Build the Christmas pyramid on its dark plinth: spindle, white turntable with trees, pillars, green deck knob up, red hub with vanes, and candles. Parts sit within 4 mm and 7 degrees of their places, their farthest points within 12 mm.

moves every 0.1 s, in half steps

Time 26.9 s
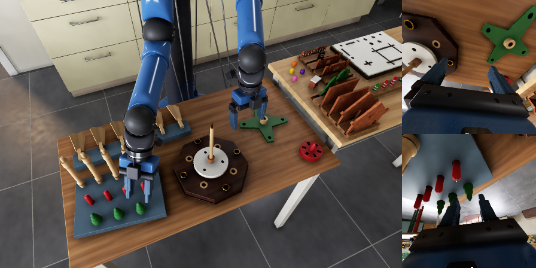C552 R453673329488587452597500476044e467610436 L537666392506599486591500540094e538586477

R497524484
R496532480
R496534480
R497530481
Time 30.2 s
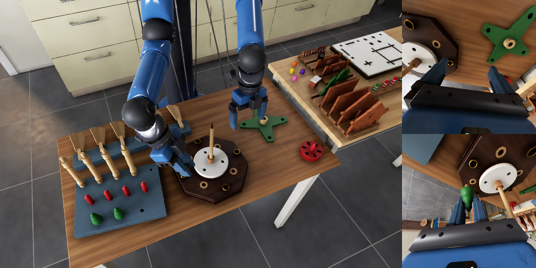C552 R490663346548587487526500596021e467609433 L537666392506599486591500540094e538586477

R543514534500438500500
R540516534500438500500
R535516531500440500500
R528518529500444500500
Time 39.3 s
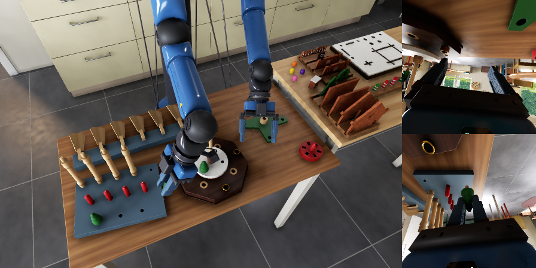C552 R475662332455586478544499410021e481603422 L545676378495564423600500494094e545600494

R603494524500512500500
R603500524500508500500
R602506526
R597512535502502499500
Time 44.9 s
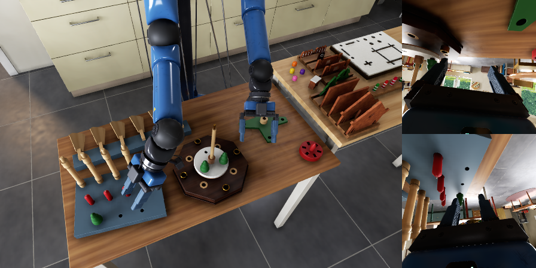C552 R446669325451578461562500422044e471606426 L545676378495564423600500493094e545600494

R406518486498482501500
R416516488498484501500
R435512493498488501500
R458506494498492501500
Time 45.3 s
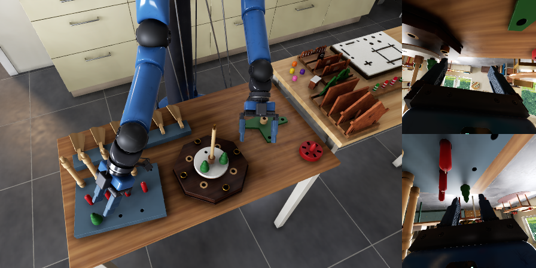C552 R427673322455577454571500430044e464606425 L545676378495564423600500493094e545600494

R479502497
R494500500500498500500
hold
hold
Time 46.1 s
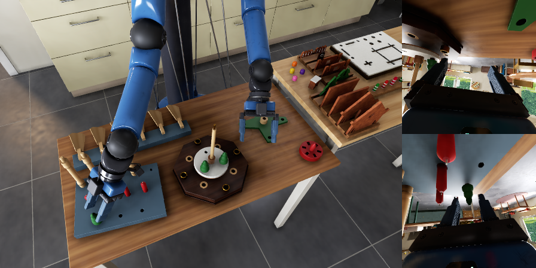C552 R422677319456577453573500431044e461603420 L545676378495564423600500493094e545600494

R483526483
R488518489
R495508494
R499502498
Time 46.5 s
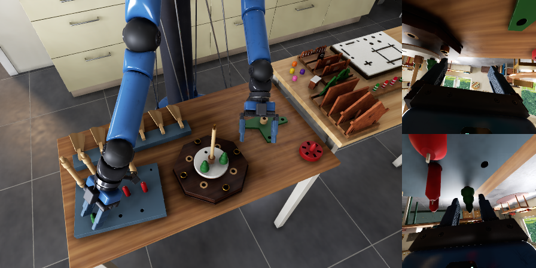C552 R419682316456577453573500432044e459598413 L545676378495564423600500493094e545600494

hold
R501498502500500500460
R500498500500500500460
R500500500500500500460
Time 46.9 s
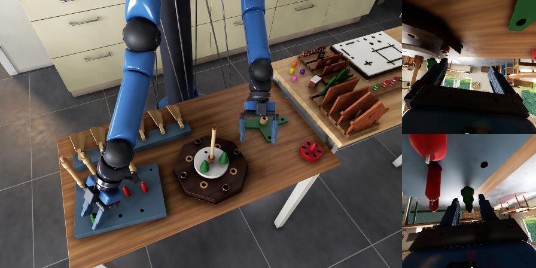C552 R419682316456577453573500432044e459598413 L545676378495564423600500493094e545600494

hold
R500500500500500500460
hold
R500500503
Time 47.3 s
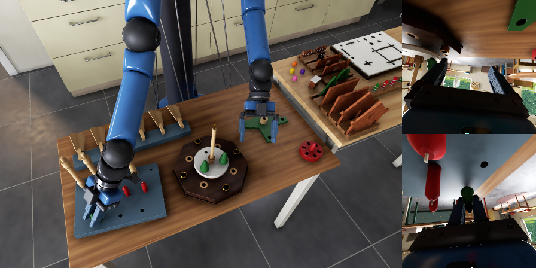C552 R419682316456577453573500432021e459598412 L545676378495564423600500493094e545600494

R501496502
R501490502
R501480502
R501470502
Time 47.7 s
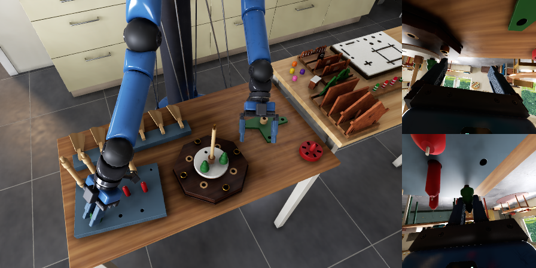C552 R419680316456577453573500432021e459599414 L545676378495564423600500493094e545600494

R511458504500498500500
R528448508500494500500
R554448517498486501500
R580454525498480501500
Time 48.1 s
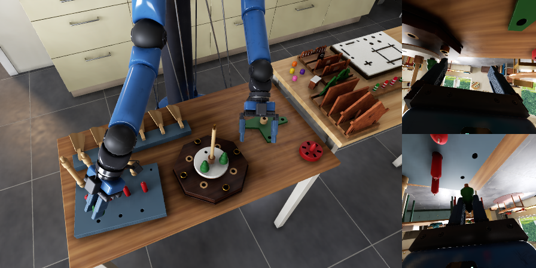C552 R426670318459577451577500436021e463605424 L545676378495564423600500493094e545600494

R594458535498478501500
R596460541498476501500
R594466548500476500500
R593470552502474499500
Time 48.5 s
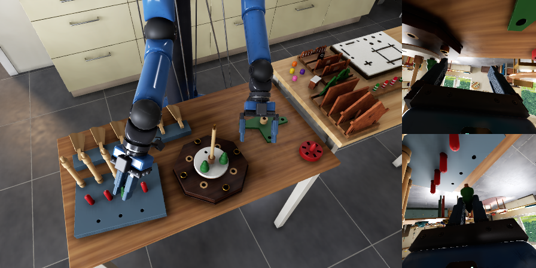C552 R447661328467576444587500450021e469611440 L545676378495564423600500494094e545600494

R589476560502474499500
R586484568502474499500
R581492575502474499500
R578498581504476499500
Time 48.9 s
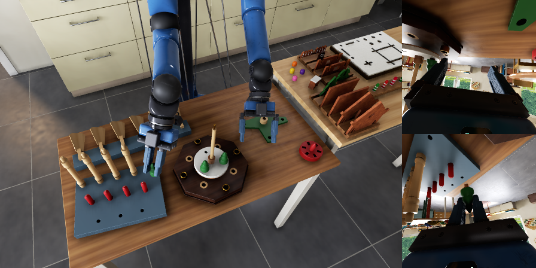C552 R466657342479577440595500468021e470614457 L545676378495564423600500493094e545600494

R577506582504476499500
R580514579502478499500
R583522571500480500500
R585530564500482500500
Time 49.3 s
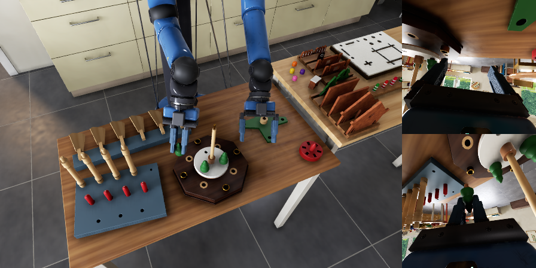C552 R483659360489578438599501484021e467614472 L545676378495564423600500493094e545600494

R583536553499484498500
R575540541497488500500
R558532527497492500500
R539524517
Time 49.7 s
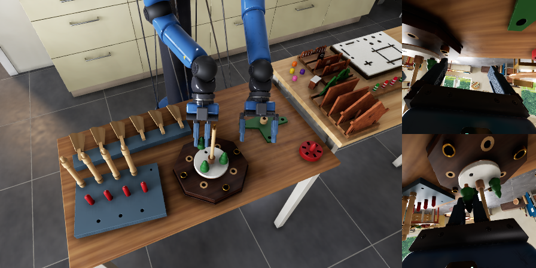C552 R499666369495577436600501493021e463614475 L545676378495564423600500494094e545600494

R519514507500498500500
hold
R500500500
hold
R500500500
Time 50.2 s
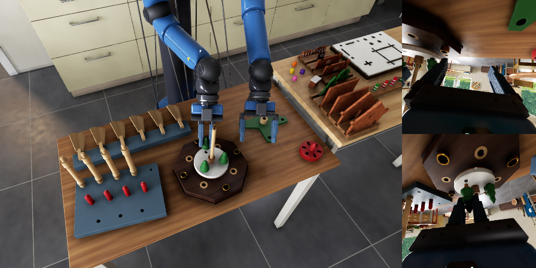C552 R502668370496577436600501494021e462614475 L545676378495564423600500493094e545600494

R500510497
R502518496499500498500
R499518498495500497500 L500500500
R497516503489500496500
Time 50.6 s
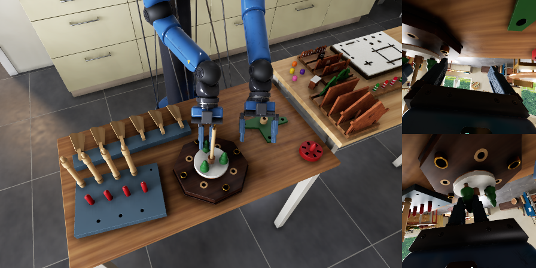C552 R502672369496576435600500494021e463614475 L545676378495564423600500493094e545600494

R497516505486500493500
R497518508486500493500
R500520506489500496500
R500524503495498497500
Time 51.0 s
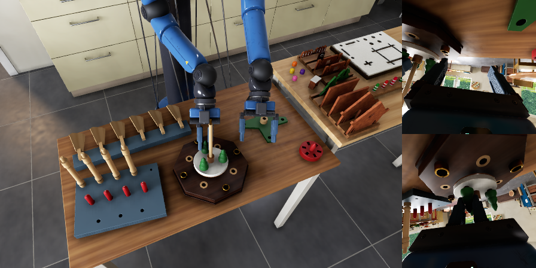C552 R501674370499569427600495494021e460613478 L545675378495564423600500493094e545600494

R500518503
hold
hold
R500508497507500502500
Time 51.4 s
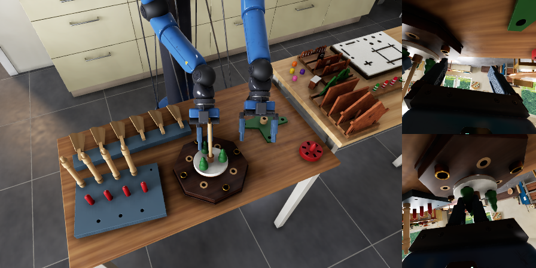C552 R501675371500567426600494495021e460613478 L545675379495564423600500493094e545600494

R500500494510500505500
R502496493512502508500
R502494493514500507513
R502496496508500503500
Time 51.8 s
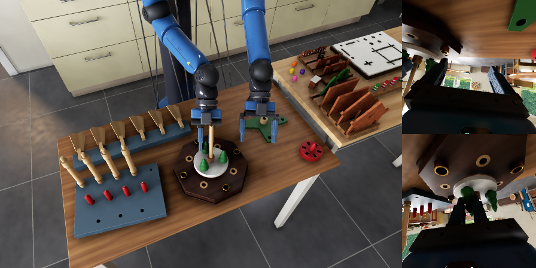C552 R502674370497573432600499494021e462613476 L545676378495564423600500494094e545600494

hold
hold
R500496503
R502484514
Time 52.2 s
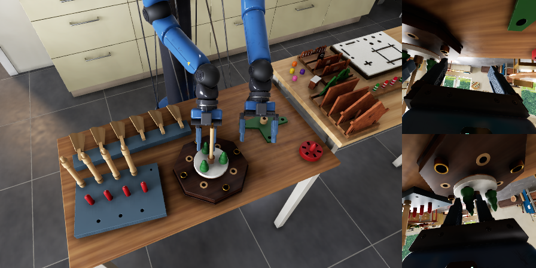C552 R502673370496574433600500494034e462613475 L545676378495564423600500493094e545600494

R501468526501500502500
R493454525503504500500
R482446516507510499500
R467440502511514498500
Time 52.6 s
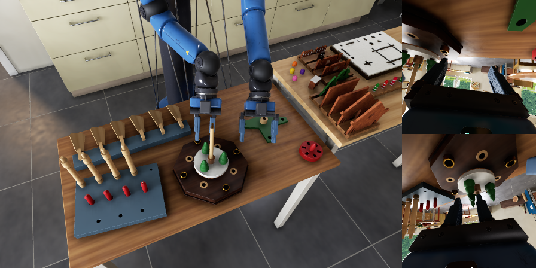C552 R500664374494576435600500490034e459613479 L545676378495564423600500493094e545600494

R455434488514514498500
R442434479519508497500
R431436472521498497500
R423448472526484499500
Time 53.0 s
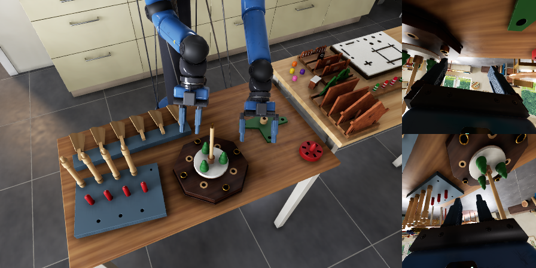C552 R488650370493584446599499485034e465614476 L545676378495564423600500493094e545600494

R416458470526472499500
R410470470526466499500
R406480471525464502500
R404486472525466505500
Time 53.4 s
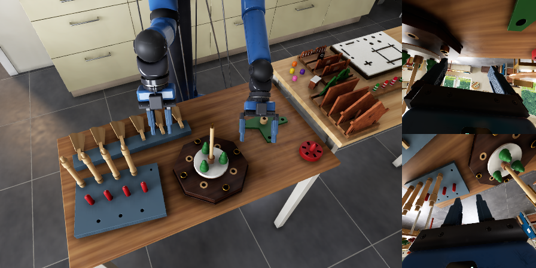C552 R468643364504593463600499510034e469614461 L545676378495564423600500493094e545600494

R403488473524472506500
R408492477521480506500
R418494481518486506500
R439496487512490505500
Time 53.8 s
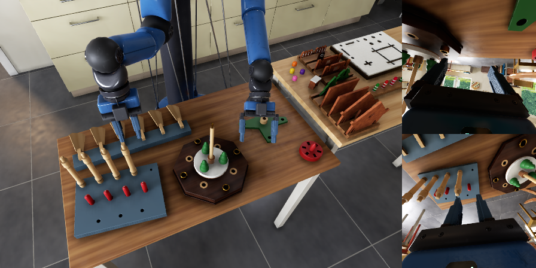C552 R448641359506598480596499526034e464612443 L545676378495564423600500493094e545600494

R458496491507494505500
R480498496
hold
hold
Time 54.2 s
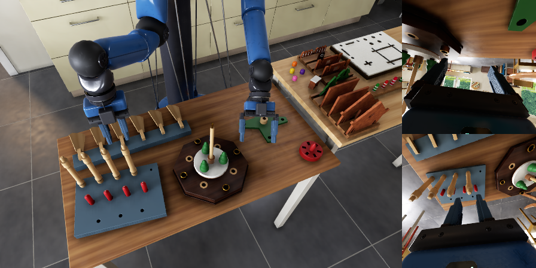C552 R442640358505598483596500529034e462611439 L545676378495564423600500493094e545600494

hold
hold
R502514499
R503530497
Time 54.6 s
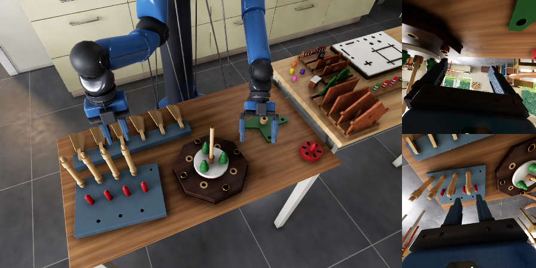C552 R443642358505598483596500529034e462611439 L545676378495564423600500493094e545600494

R503538495
R505538493
R503532495
R502524496
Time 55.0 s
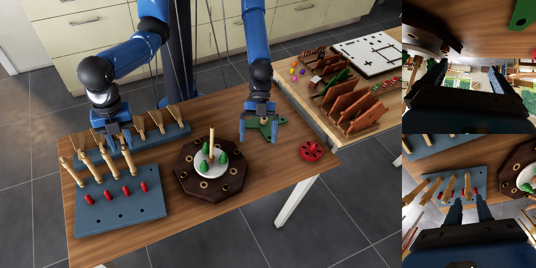C552 R443650356505598483596500529034e463611441 L545676378495564423600500493094e545600494

R502514499
R500504500
hold
R500498500502500499466
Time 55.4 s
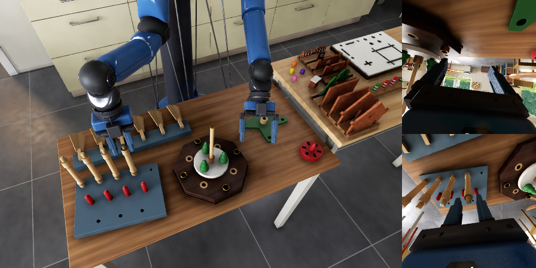C552 R443652356505598483596500529034e463611441 L545676378495564423600500493094e545600494

hold
hold
hold
hold
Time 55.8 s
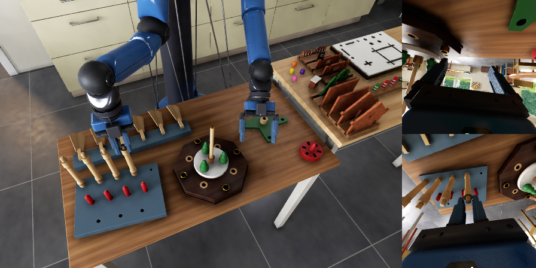C552 R443652356505599484596500529018e462611440 L545676378495564423600500493094e545600494

hold
R498502501
R498494501
R500486500
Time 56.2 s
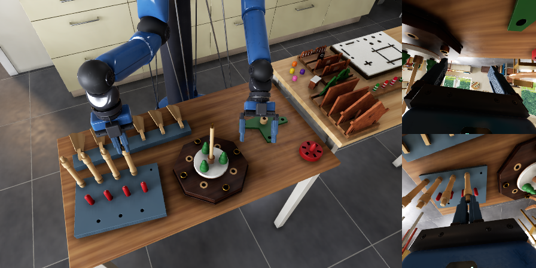C552 R443651356506598483596499529009e462611440 L545676378495564423600500493094e545600494

R500474500
R500464500
R507456499
R517452496500496500500
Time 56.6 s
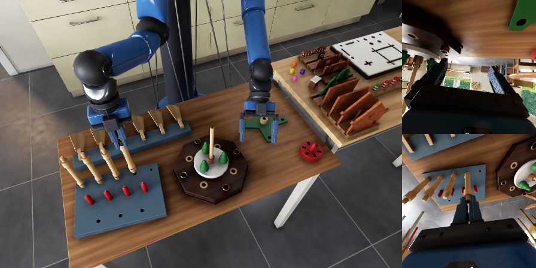C552 R444644356505598483596500529009e462611439 L545676378495564423600500493094e545600494

R536458490500490500500
R555468484500488500500
R578476480500484500500
R597480477500482500500
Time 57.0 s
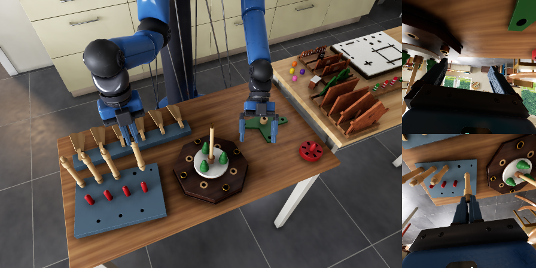C552 R456636353506599484593500538009e464610435 L545676378495564423600500494094e545600494

R605490478500482500500
R607502476499482498500
R606512479499484498500
R603518482500484500500
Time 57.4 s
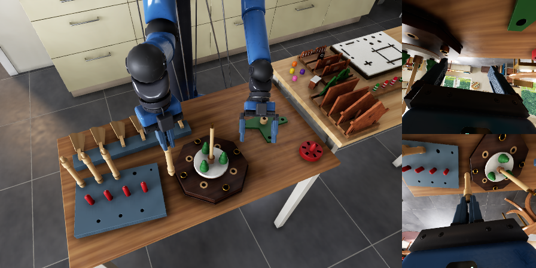C552 R479636348508599485587500550009e471608431 L545676378495564423600500494094e545600494

R596524483500484500500
R586526486500486497500
R566520490500490497500
R543514494499492498500
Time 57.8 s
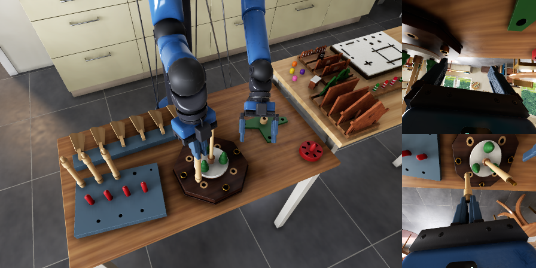C552 R498641344510599486581500558009e477607427 L545676378495564423600500494094e545600494

R519508497
hold
R500498500
hold
hold
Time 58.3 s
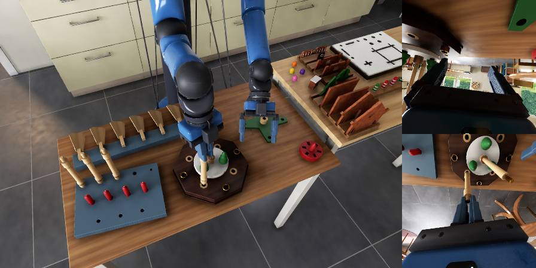C552 R501643344511598486580500560009e478607427 L545676378495564423600500493094e545600494

hold
R498510501
R498522501
R498528501
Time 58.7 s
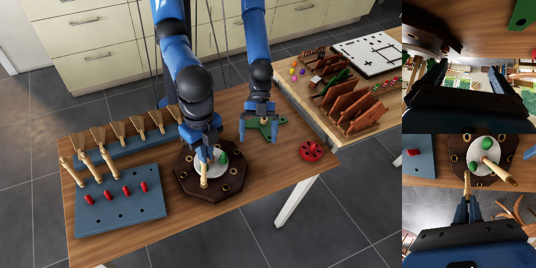C552 R501646344511598486580500560009e477607428 L545676378495564423600500493094e545600494

R500526503
R498524501
R500524500
R500516500
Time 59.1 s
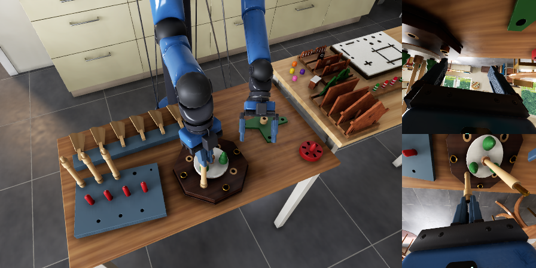C552 R501649344511598486580500560009e477607429 L545675378495564423600500493094e545600494

hold
hold
hold
R500504500
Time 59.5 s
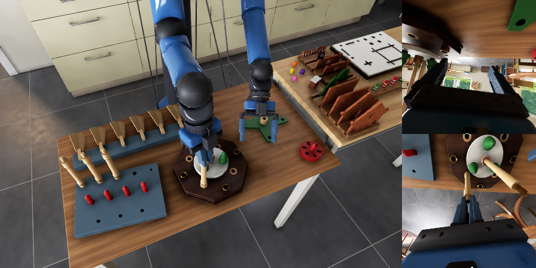C552 R501649344511598485580500560009e477607429 L545676378495564423600500493094e545600494

R500500500500500500514
R500498500
hold
hold
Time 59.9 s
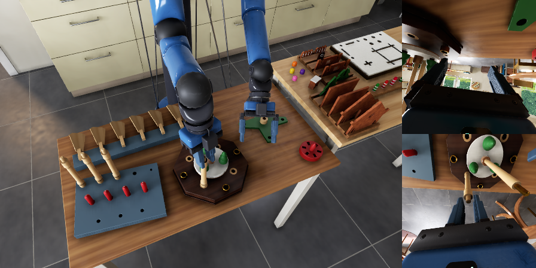C552 R501649344511598486580500560023e477607429 L545676378495564423600500493094e545600494

R498494501
R497478503
R492462507500500500510
R480454507500502500500
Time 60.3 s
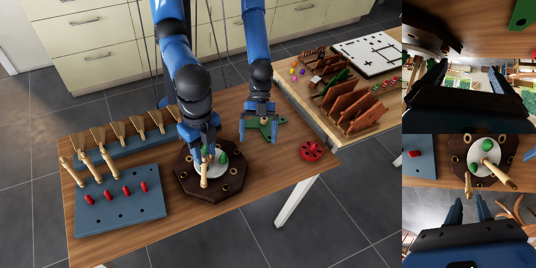C552 R500644345511598485580500560033e477607429 L545676378495564423600500493094e545600494

R464456510500504500500
R442466513500506500500
R425476515501508502500
R412480515501510502500
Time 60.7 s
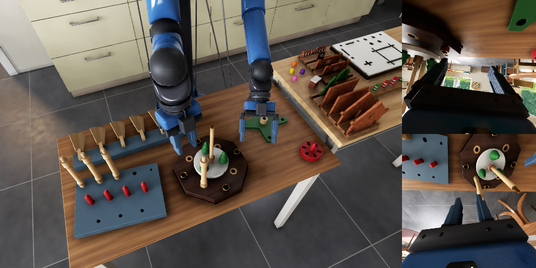C552 R486637348510598485583500555033e473608430 L545676378495564423600500493094e545600494

R404484515500510500500
R398490514500508500500
R398498514501506502500
R399508511501506502500
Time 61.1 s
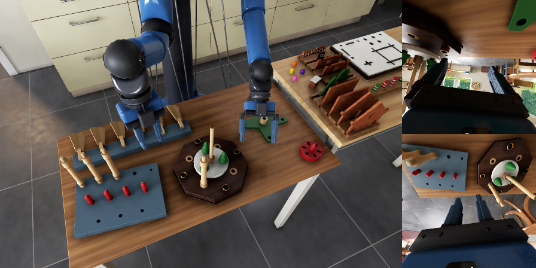C552 R463635351509598485586500550033e467609432 L545676378495564423600500493094e545600494

R399514509
R400516510500504500500
R401514512500506500500
R409514511501506502500
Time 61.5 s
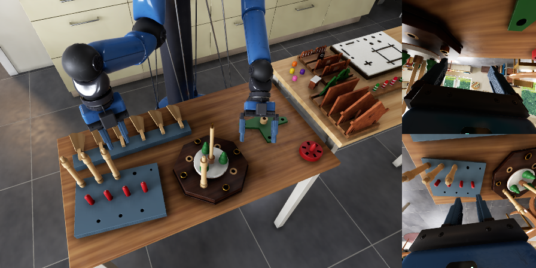C552 R441639353509598485588499547033e460609433 L545676378495564423600500493094e545600494

R420512509
R440508507498504501500
R460504506
R480502504
